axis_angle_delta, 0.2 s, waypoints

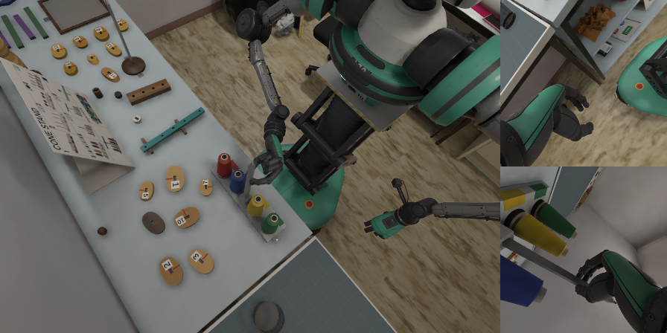R 452 15 966, 100 3 0, -3 100 5, 8, tips 15 33 125, 24 56 125, 7 57 125, -10 43 56, -22 41 51. L 118 364 716, -33 8 -94, -91 24 33, 30, tips 15 -24 124, 24 -69 125, 7 -69 126, -10 -40 66, -22 -39 59. Base. Camera 681 206 1698, -31 -28 -91, -78 62 7

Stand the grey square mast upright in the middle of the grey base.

right position: 0.0 0.0 0.0; gripper: 0.0; thumb: 0.4 1.7 -0.6; index: -0.2 -0.9 -0.3; middle: -0.1 -0.8 -0.4; ring: 0.0 -0.1 0.0; little: 0.1 -0.1 0.1
left position: 0.0 0.0 0.0; gripper: 3.1; thumb: 0.0 0.0 0.0; index: 0.0 0.0 0.0; middle: 0.0 0.0 0.0; ring: 0.0 0.0 0.0; little: 0.0 0.0 0.0
base: 0.0 0.0 0.0
